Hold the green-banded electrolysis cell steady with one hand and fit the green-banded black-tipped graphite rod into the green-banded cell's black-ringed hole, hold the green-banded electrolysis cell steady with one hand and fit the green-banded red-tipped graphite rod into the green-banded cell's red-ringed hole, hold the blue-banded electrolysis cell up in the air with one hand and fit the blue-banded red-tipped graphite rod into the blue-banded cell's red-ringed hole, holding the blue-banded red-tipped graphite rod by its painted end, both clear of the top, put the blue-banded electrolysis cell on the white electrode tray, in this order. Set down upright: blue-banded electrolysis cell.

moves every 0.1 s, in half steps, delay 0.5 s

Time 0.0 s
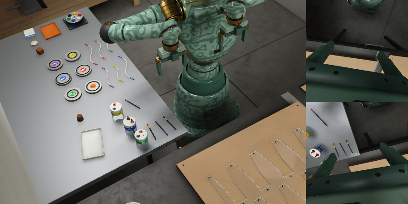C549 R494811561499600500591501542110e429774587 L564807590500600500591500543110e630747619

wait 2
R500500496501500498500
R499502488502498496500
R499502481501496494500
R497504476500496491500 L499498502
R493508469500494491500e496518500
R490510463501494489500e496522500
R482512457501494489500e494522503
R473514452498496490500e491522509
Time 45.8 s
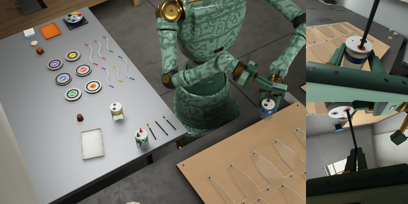C549 R596811527583527451551500586005e492836572 L594842521461522410408500540055e653812629

hold
R497502501
R497506501
R499506502
hold
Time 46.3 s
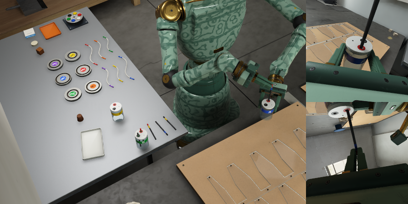C549 R596811527583528451551500586005e492835571 L594841521461521410408500540055e653812629

hold
R500498500
R500502500
R499520502
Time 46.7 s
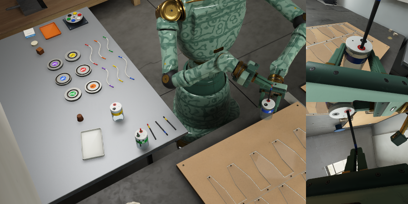C549 R596812527583528451551501586005e492836571 L594841521461521410408500540055e653812629

R499538502
R497550501
R497554501
R499550502
R499546502
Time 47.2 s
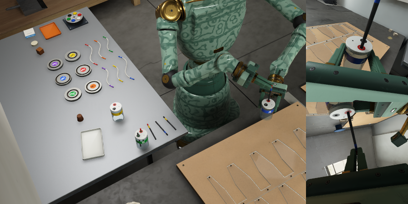C549 R596812527583528451551501586005e492836572 L594842521461521410408500540055e653812629

R499536502
R499524502500500500511
hold
R500502500
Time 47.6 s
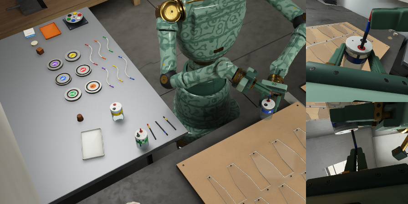C549 R595822527583528451551501586005e489840576 L594842521461521410408500540055e653812629

hold
R496494503
R486476509
R480456512501500503540
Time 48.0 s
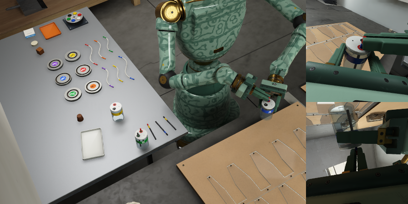C549 R595831527583528451551501586005e488843579 L594842521461521410408500540055e653812629

R484444510507498513540
R489442503513496523530
R496452498516496531500
R500464496517496532500
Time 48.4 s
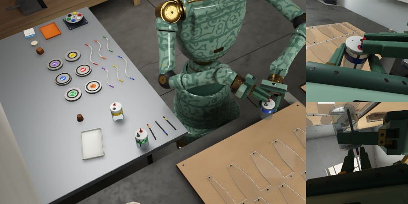C549 R595830527583528451551501586016e488843579 L594842521461521410408500540055e653812629

R500472496516494531500
R500482496516494531500
R500488496517496532500
R500494496516496533500e540442476
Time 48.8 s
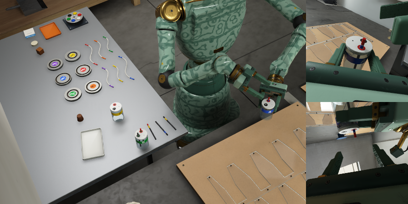C549 R592819528579540454550501587076e488836572 L594842521461521410408500540055e653812629

R498498495517496532500
R497502496517496532500
R497508496516494531500
R497516496516496531500
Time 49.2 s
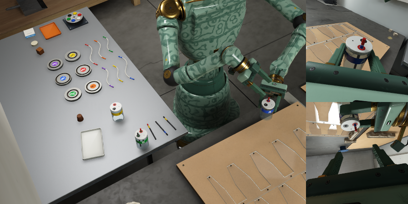C549 R592814527568563463546502589076e494821561 L594842521461521410408500540055e653812629

R497524496516496531500
R497528496514496530500
R497526496512496524500
R498520499510498516500
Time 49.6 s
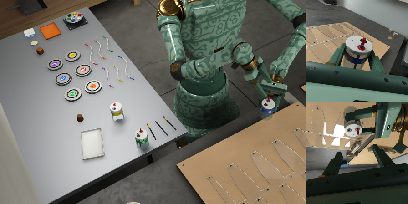C549 R591814525551582474543502590076e503808557 L594842521461521410408500540055e653812629

R497510501504500509500
hold
hold
hold
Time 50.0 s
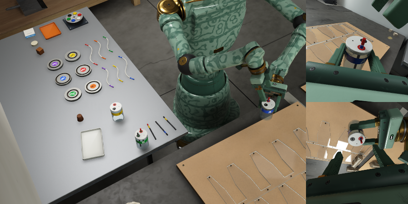C549 R591820524531594486540501592076e511799556 L594842521461521410408500540055e653812629

hold
R504524500
R510550498
R515564497
R515566497
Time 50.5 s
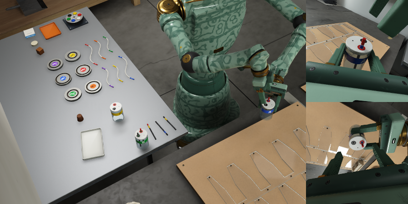C549 R590822524525596489540500592076e515797557 L594842521461521410408500540055e653812629

R513556498
R510540498
R505522498
hold
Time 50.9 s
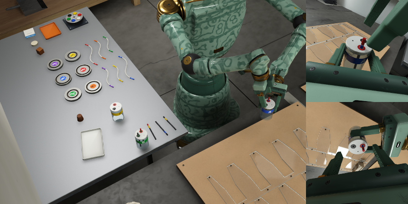C549 R592830523525596489540500592076e516800557 L594842521461521410408500540055e653812629

hold
R499498502500500500460
R499498502500500500460
R499498502500500500460
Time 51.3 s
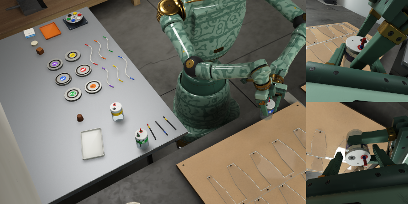C549 R595841523525596489540500592076e518806560 L594842521461521410408500540055e653812629

R498498499500500500490
R498498499500500500490 L499498502500500500521
R498498499498500499490
R499498502
hold
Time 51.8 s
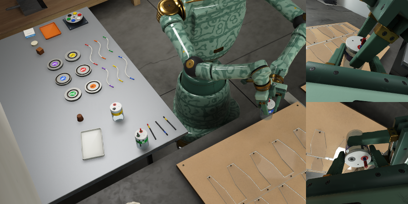C549 R595841523526596489540500592056e518807560 L594842521461521410408500540055e653812629

L502498505
L510490523
L517480545
L522470561
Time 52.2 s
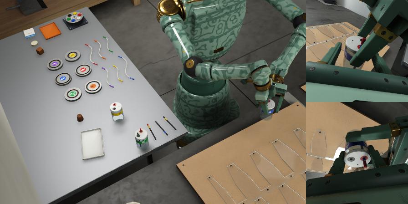C549 R595841522526596488540500592056e518807560 L594841521461521410408500540076e653812629

L522458570
L513444574
R495498502500502500500 L504436574
R472498506500510500500 L500442561
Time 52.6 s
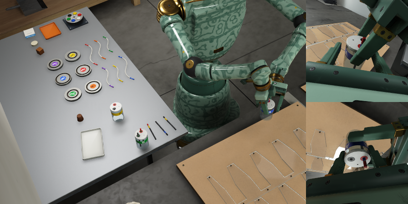C549 R595841522526596488540500592056e518807560 L595841523461521410408500539076e655811631

R445500510500518500500 L498456542
R424502512502524501500 L498476521
R412504517502528501500
R409502518502528501500 L499498502
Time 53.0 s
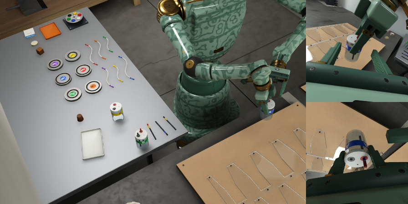C549 R595841522526596488540500592056e518807560 L600832538462521410408500539076e666804641

R408502517502530501500e414510500
R407504514502530501500e416506506
R406504512502530501500e415498507
R405502509502532501500e416492510
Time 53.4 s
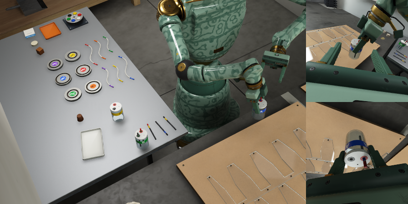C549 R582841525524596484553500585056e501811558 L600822547461521410408499539076e671796647

R406502507501532503500e419490516
R405504505501532503500
R404502502502532501500
R406502498500530500500
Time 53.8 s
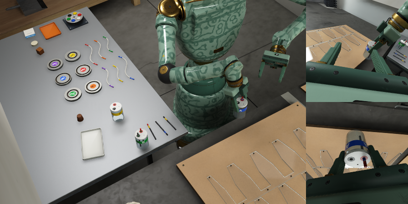C549 R561842528521596479571500570056e481813559 L600822547461521410408499540076e671796647

R404502497500532500500
R404504497502532501500
R405504496502530501500
R405502496499532502500
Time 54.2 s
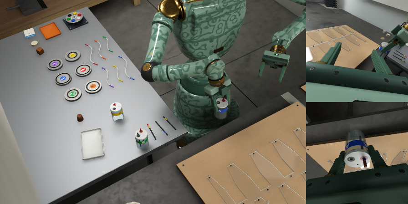C549 R543843529515596476584500554056e468811562 L600822547461521410408500540076e671796647

R407502496499532502500
R405502496500530500500
R405502496500530500500
R406502494500532500500
